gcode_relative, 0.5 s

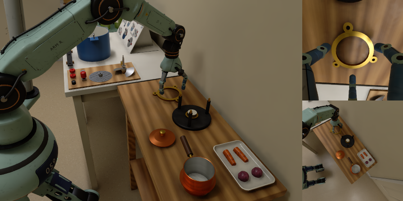R 441 426 47, 0 -1 -100, -100 4 0, 106, tips 0 -61 147, 52 30 147, -53 30 147. Camera 438 -534 626, -7 82 -57, 100 9 1

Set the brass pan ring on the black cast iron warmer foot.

G91 G1 X0.0 Y-0.8 Z-28.3 A0.0 B0.0 C0.0 S106.0
